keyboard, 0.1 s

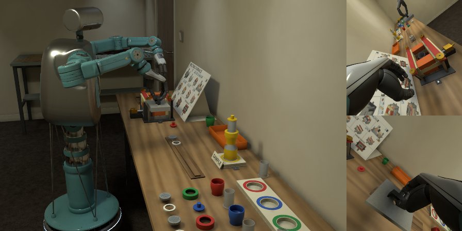R -74 456 1592, 0 100 -1, 97 1 23, 9, tips 15 34 124, 21 58 125, 4 59 125. L -83 496 2213, 0 100 -1, -48 1 88, 34, tips 16 -22 124, 21 -72 126, 4 -71 125. Base. Camera 699, 0 32 95, 100 1 0

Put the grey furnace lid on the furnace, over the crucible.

R> a1 w24 x9
